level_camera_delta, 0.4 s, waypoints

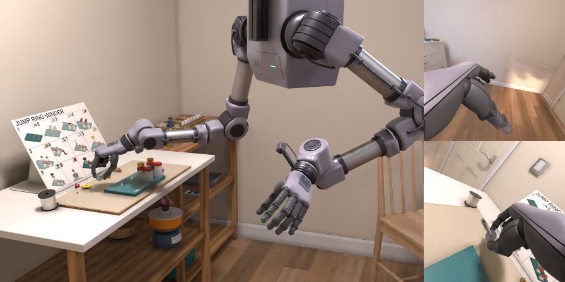R -405 547 1748, -34 94 0, -92 -33 -21, 7, tips 14 32 124, 22 64 125, 5 44 63, -12 42 56, -28 39 52. L 115 454 1117, -71 69 -17, -7 17 98, 96, tips 15 12 123, 26 -105 124, 5 -106 125, -16 -106 122, -40 -102 103. Base. Camera 619, 0 24 97, 100 2 0

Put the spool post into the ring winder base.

R542507516444503456493t504518494i498482493m500500500r500500500l500500500 L500500500500500500500 B500500500
